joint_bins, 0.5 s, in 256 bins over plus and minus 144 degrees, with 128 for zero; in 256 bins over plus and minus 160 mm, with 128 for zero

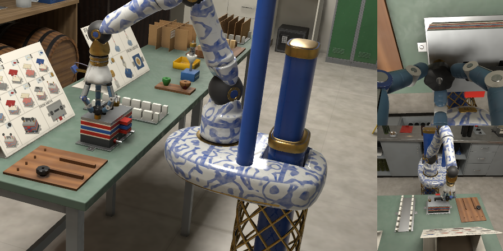R joints -46 19 -33 110 12 54 129, 451 124 987, 0 -1 -100, -53 -85 1, 31, tips 0 -25 146, 20 12 145, -19 12 146. Torso joints 529. Base. Camera -324 1637 1635, 27 -89 -38, -94 -32 8

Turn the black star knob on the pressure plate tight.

132 126 133 127 125 129 103 67 128 122 130 136 132 131 120 133 131 128 128 128 128
